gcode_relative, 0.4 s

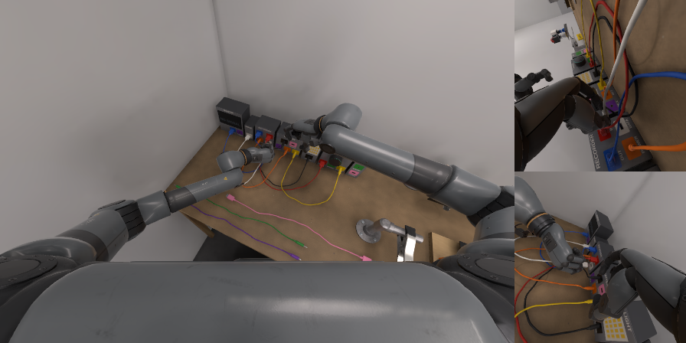R 561 -151 980, 2 6 -100, 83 56 5, 24, tips 17 18 108, 27 75 109, 6 43 75, -13 40 67. L 617 -48 886, 89 -28 -36, 30 95 -2, 0, tips 20 -33 125, 25 -62 123, 6 -35 76, -12 -33 68. Base. Head 0 58. Camera 120 -1 1487, 53 0 -85, 0 -100 0

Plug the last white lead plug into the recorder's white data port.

T1 G91 G1 X-0.2 Y-0.2 Z-0.4 A0.0 B0.0 C0.0 S24.8
T2 G91 G1 X19.5 Y9.7 Z-17.5 A0.2 B0.0 C0.2 S0.0
